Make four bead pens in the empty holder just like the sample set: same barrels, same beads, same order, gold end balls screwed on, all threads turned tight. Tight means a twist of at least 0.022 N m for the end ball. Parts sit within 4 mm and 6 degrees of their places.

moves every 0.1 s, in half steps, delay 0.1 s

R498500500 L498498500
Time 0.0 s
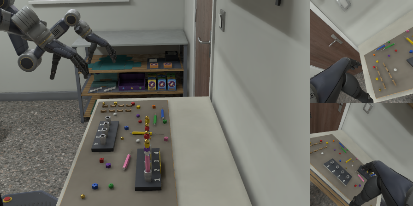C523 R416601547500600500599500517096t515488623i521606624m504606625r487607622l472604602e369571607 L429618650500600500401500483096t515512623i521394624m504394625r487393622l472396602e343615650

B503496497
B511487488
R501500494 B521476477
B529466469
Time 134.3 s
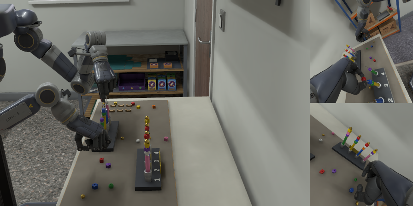C523 R444647490500600500600500501015t517526606i517568608m507544574r490540566l479539559e354628457 L442630562500600500465500594004t515468624i516442626m507455565r490457557l478459552e408637629

L498500502
L498504502
L500508502
L499510504
L499512504
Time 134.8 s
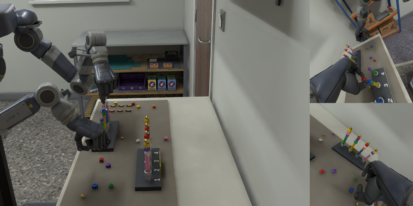C523 R444647489500600500600500501015t517526606i517568608m507544574r490540566l479539559e354628457 L442632562500600500465500594004t515468624i516442626m507455565r490457557l478459552e407638630

L498514502
L496518501
L495520503
L495518503
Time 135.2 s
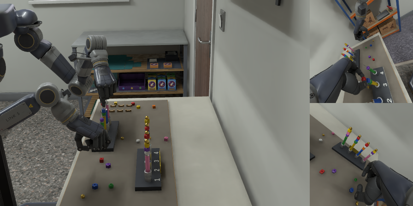C523 R444647489500600500600500501015t517526606i517568608m507544574r490540566l479539559e354628457 L442636562500600500465500594004t515468624i516442626m507455565r490457557l478459552e404640630

L498512502
L498506502
hold
hold
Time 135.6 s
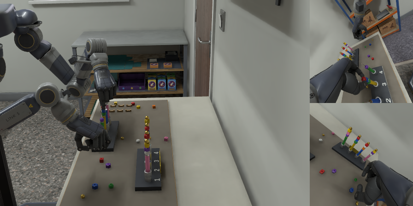C523 R444647489500600500600500501015t517526606i517568608m507544574r490540566l479539559e354628457 L441637562500600500465500594004t515468624i516442626m507455565r490457557l478459552e403641630

hold
Lt501496499i501504499
Lt499500500i500501500
Lt500502500i500499500
Lt500503500i500497500
Lt500504500i499496500
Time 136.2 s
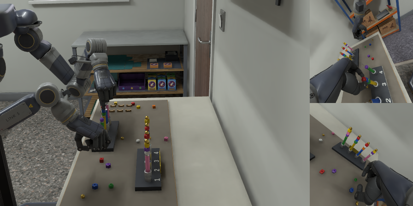C523 R444647489500600500600500501015t517526606i517568608m507544574r490540566l479539559e354628457 L441637562500600500465500594007t515470624i516441626m507455565r490457557l478459552e403641630

Lt500507500i499490500m500500502r500500502l500500502
Lt500504500m500499504r500502504l501502503
Li500494499m499501507r500501504l500501503
Lr500502506l501503504
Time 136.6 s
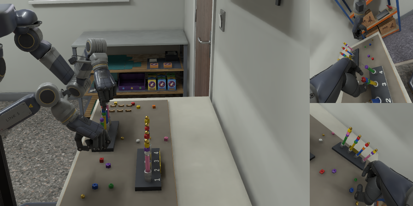C523 R444647489500600500600500501015t517526606i517568608m507544574r490540566l479539559e354628457 L441637562500600500465500594017t515475624i515431626m507455569r490459561l478460555e403641630

Lm499500502r500501505
Lm500500502r500501503l501501503
Lm500500502r500500502
L498494502m500500502
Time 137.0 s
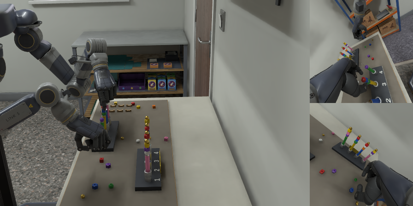C523 R444647489500600500600500501015t517526606i517568608m507544574r490540566l479539559e354628457 L441637562500600500465500594016t515475624i515431625m506456572r490460565l479462558e403641630

L498484502m500500502l500500501
L499472494500504500500
L502464480500508500500
L505466460500516500500
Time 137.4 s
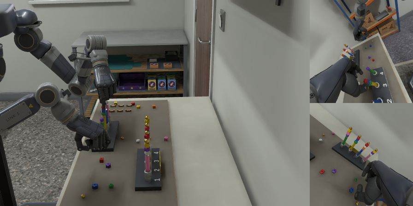C523 R444647490500600500600500501015t517526606i517568608m507544574r490540566l479539559e354628457 L442632560500600500468500595016t515475624i515431625m506456574r490460566l479462559e408637629

L509478439500526500500
L512494425500532500500
L514510417500534500500
L513530419498534500500
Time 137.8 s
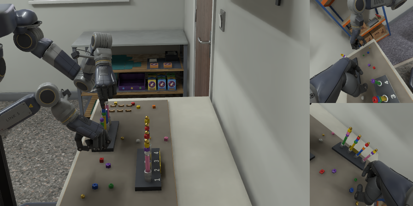C523 R444647489500600500600500501015t517526606i517568608m507544574r490540566l479539559e354628457 L445631544499600501490499600016t515475624i515431625m506456574r490460566l479462559e416629620

L510552423498532498500
L511568429498530498500
L511578433498530500500
L510582435498528500500
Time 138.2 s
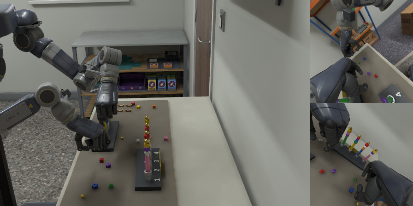C523 R444647489500600500600500501015t517526606i517568608m507544574r490540566l479539559e354628457 L447644527499600501514500599016t515475624i515431625m506456574r490460566l479462559e417626610

L510584437498526498500
L508580445498522498500
L506572458498518498500
L503556474498512498500
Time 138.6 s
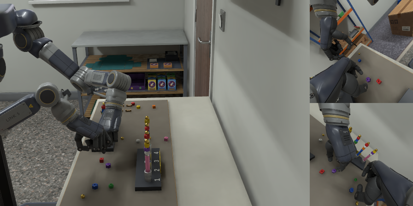C523 R444647489500600500600500501015t517526606i517568608m507544574r490540566l479539559e354628457 L450662514500600501531500595016t515475624i515431625m506456574r490460566l479462559e416623599

L500538490498506500500
L500520498
hold
L498500502500500498500
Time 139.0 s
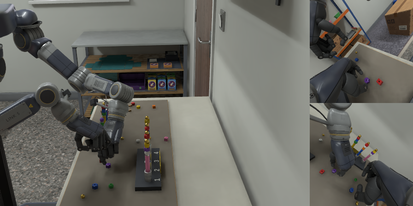C523 R444647490500600500600500501015t517526606i517568608m507544574r490540566l479539559e354628457 L450667513499600500534500594016t515475624i515431625m506456574r490460566l479462559e415623596

hold
hold
L498506502
L498512502
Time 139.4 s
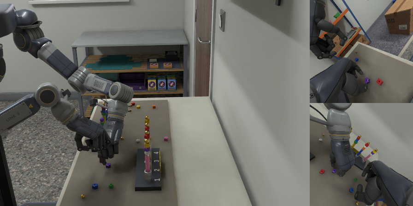C523 R444647489500600500600500501015t517526606i517568608m507544574r490540566l479539559e354628457 L450668513500600500534500594016t515475624i515431625m506456574r490460566l479462559e415623596

L498518502
L498522502
L498520502
L498512502
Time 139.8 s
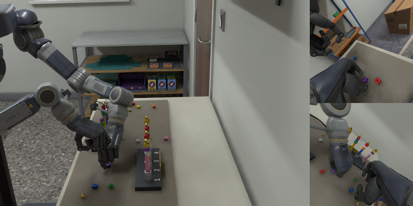C523 R444647489500600500600500501015t517526606i517568608m507544574r490540566l479539559e354628457 L450673513500600500534500594016t515475624i515431625m506456574r490460566l479462559e414624596

L498504502
L499500504
hold
Li499501500
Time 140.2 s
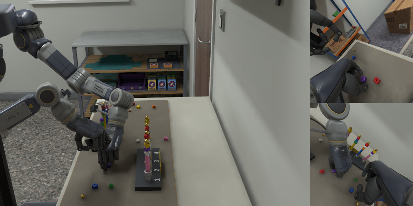C523 R444647489500600500600500501015t517526606i517568608m507544574r490540566l479539559e354628457 L450673513500600500534500594016t515475624i515431625m506456574r490460566l479462559e414624596

Lt500496500i499503500
Li500504500
Lt500496500i500504500
Lt500496500i500505500
L498500502t500496500i500505500
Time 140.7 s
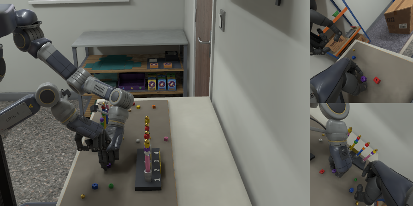C523 R444647489500600500600500501015t517526606i517568608m507544574r490540566l479539559e354628457 L450673513500600500534500594011t515470624i515434625m506456574r490460566l479462559e414624596

Li500505500
Lt500496500i501506500
Lt500496500i501507500
Li501508499
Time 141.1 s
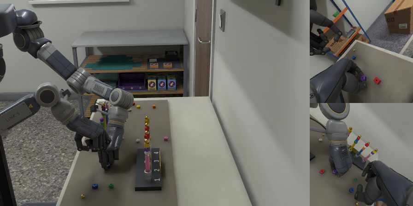C523 R444647489500600500600500501015t517526606i517568608m507544574r490540566l479539559e354628457 L450673512500600500534500594005t515467624i515437626m506456574r490460566l479462559e414624596

Lt500498499i501505498
Lt500494498i501509497m500500498r500500498l500499499
Lt501492497m500500497r500500497l501500497
Ll501499497
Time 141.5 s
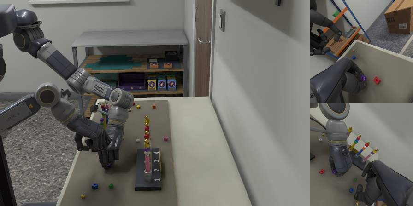C523 R444647489500600500600500501015t517526606i517568608m507544574r490540566l479539559e354628457 L450673513500600500534500594004t515467624i515438626m506456573r490460564l479461558e414624596

L497494504m500500497r500500497
L497486504500498500500t501493498m500500497r500500497l500500498
L498470512500496500500m500500497l500500498
L496456524500492500500m500500497r500500497l500500498e508506532
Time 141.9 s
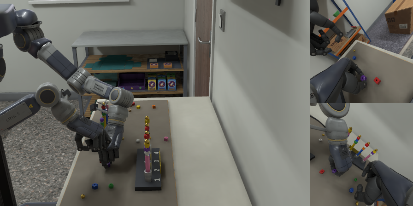C523 R444647489500600500600500501015t517526606i517568608m507544574r490540566l479539559e354628457 L450670514500600500533500595004t515466624i515438626m506456569r490460561l479461555e414625597

L495440540500486500500
L492428555500482500500m500500497r500499498l500499498
L490422565500478500500
L489420571500476502500
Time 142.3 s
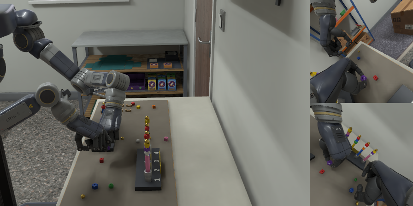C523 R444647490500600500600500501015t517526606i517568608m507544574r490540566l479539559e354628457 L449655525501600500520500598004t515466624i515438626m506456566r490459559l479460553e415629609

L490418573500474502500m500500498r499499499l500499499
L490420573502474500500
L490426577502474500500
L489434581500472502500
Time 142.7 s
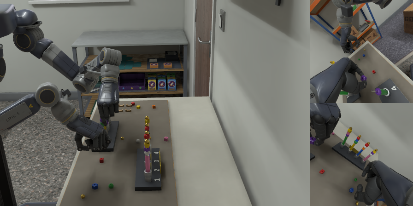C523 R444647489500600500600500501015t517526606i517568608m507544574r490540566l479539559e354628457 L447638541501600500500500600004t515466624i515438626m507456565r490458558l478459552e414631619

L489450590500468502500
L490466598502466500500e482514552
L487480603502466500500
L486488605502464502500
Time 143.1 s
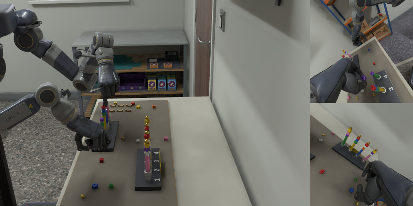C523 R444647490500600500600500501015t517526606i517568608m507544574r490540566l479539559e354628457 L445630562501600500474501597004t515466624i515438626m507456564r490458558l478459552e410635630

L486492605502464502500
L489492604500464500500e466512561
L489496590500468500500e470502574
L490502573502474502500e473496566
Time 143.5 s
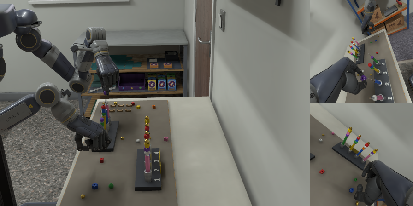C523 R444647490500600500600500501015t517526606i517568608m507544574r490540566l479539559e354628457 L442629583501600499449501586004t515466624i515438626m507456564r490458558l478459552e402639643

L495504548502484502500e480496543
L498504524502492500500e487498524
L498504510e494498511
Le499500504
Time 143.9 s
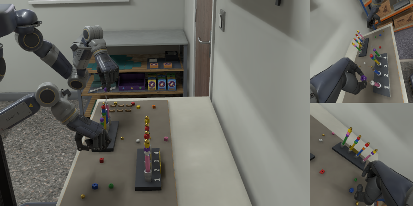C523 R444647490500600500600500501015t517526606i517568608m507544574r490540566l479539559e354628457 L442630590500600500442500582004t515466624i515438626m507456564r490458558l478459552e398638650

hold
hold
L496502501
L493506503
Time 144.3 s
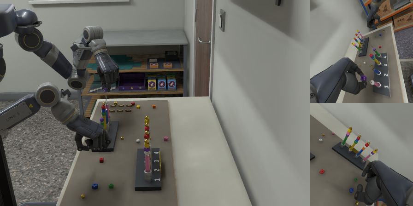C523 R444647490500600500600500501015t517526606i517568608m507544574r490540566l479539559e354628457 L442630590500600500442500582004t515466624i515438626m507456564r490458558l478459552e398638650

L493510505
L493514505
L493518503
L496520501
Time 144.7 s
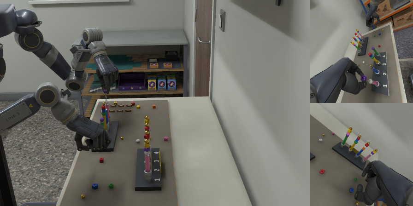C523 R444647490500600500600500501015t517526606i517568608m507544574r490540566l479539559e354628457 L441633591500600500442500582004t515466624i515438626m507456564r490458558l478459552e395641649

L498526502
L498532500
L498530500
L498522502
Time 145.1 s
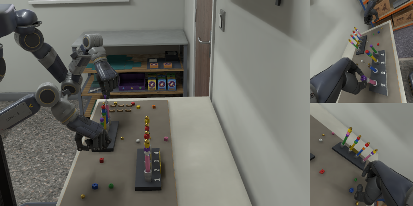C523 R444647490500600500600500501015t517526606i517568608m507544574r490540566l479539559e354628457 L441640591500600500442500582004t515466624i515438626m507456564r490458558l478459552e389645648

hold
hold
L500500500
hold
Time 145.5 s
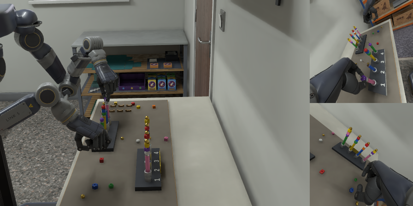C523 R444647490500600500600500501015t517526606i517568608m507544574r490540566l479539559e354628457 L441641591500600500442500582004t515466624i515438626m507456564r490458558l478459552e388646647

Lt501495499i501506499
Lt500498500i500502500
Lt500501500i500499500
Lt500502500i500498500
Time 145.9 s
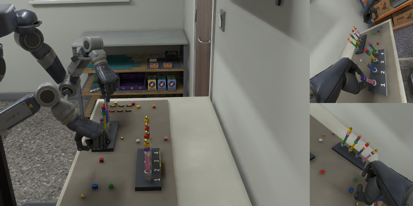C523 R444647490500600500600500501015t517526606i517568608m507544574r490540566l479539559e354628457 L441641591500600500442500582006t515467624i515438626m507456564r490458558l478459552e388646647

Lt500503499i500497499
Lt500504500i500496500
Li499496500m500500501r500500501l500500501
Lm500501505r500500502l500500503
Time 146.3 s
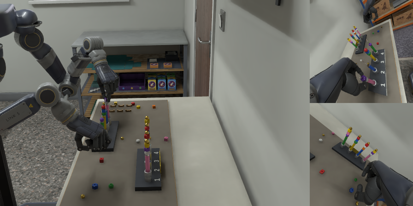C523 R444647490500600500600500501015t517526606i517568608m507544574r490540566l479539559e354628457 L441641591500600500442500582011t515471624i515434626m507456564r490458558l478459552e388646647

L498498502t500502500m500500504r501503504l500501503
Li500500499m500500503r501503504
Lm500500502r500502504l501502504
Lm500500502r500500502
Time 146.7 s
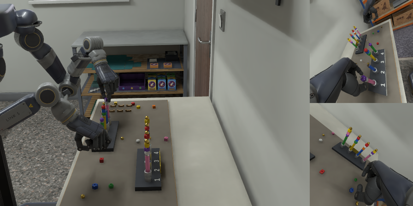C523 R444647490500600500600500501015t517526606i517568608m507544574r490540566l479539559e354628457 L441641591500600500442500582013t515473624i515433625m507456569r490461562l478460555e388646647

L498498502m500500502r500500502
L498488502m500500502r500499501l500500502
L500478502m500500502r500499501
L505470507498502500500m500500502r500499501
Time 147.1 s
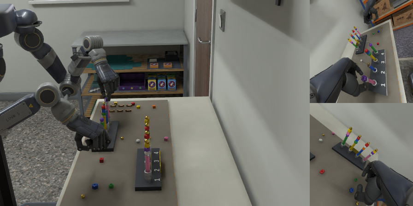C523 R444647490500600500600500501015t517526606i517568608m507544574r490540566l479539559e354628457 L441639591500600500442500582013t515473624i515432625m507457571r490460564l478461559e390644648

L513470517m499500502r500499501
L528484534500506500500m499500502r500500501
L544502549500510500500m500500502
L556522559500512500500
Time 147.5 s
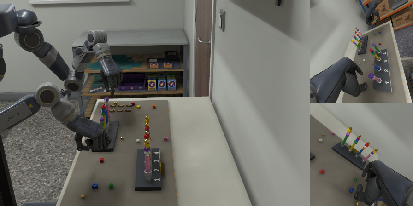C523 R444647490500600500600500501015t517526606i517568608m507544574r490540566l479539559e354628457 L447636598500600500446500584013t515473624i515432625m506457573r490460566l478461559e394641651

L563538567500512500500i500501500
L566546571500514500500
L566546571500514498500
L566544571500514498500
